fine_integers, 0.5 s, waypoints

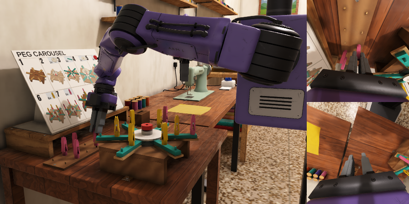R 380 -261 216, 0 0 -100, -45 89 0, 24. L 583 82 71, 3 36 -93, -100 7 -1, 11. Base. Camera 69 793 346, 38 -90 -21, -92 -39 -1
38013,-26105,21577,7312,-30549,-21,2402,58285,8223,7142,-19435,20752,3565,1103,0,0,0

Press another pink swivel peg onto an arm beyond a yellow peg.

37966,-26096,21613,7314,-30556,-15,2402,50038,10987,20931,-23071,17303,4277,3,1,-7,2
